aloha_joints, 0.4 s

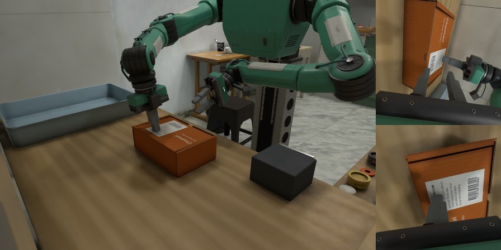R joints 78 -7 -86 38 87 -86 -45, 704 81 94, -14 8 -99, -99 1 14, 0. L joints 59 37 -97 127 -12 -89 6, 546 103 131, 91 -3 -41, 41 0 91, 33. Torso joints 652. Base. Camera 1097 690 423, -59 -69 -41, -75 66 -2
[1.028, 0.651, -1.688, 2.212, -0.202, -1.546, 0.098, 0.30, 1.354, -0.120, -1.500, 0.664, 1.515, -1.499, -0.784, 0.00, 0.652, 0.000, 0.000, 0.000]

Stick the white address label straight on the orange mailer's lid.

[1.120, 0.894, -1.600, 2.359, 0.109, -1.436, 0.002, 0.45, 1.356, -0.014, -1.543, 0.934, 1.538, -1.478, -0.620, 0.00, 0.651, 0.000, 0.000, 0.000]
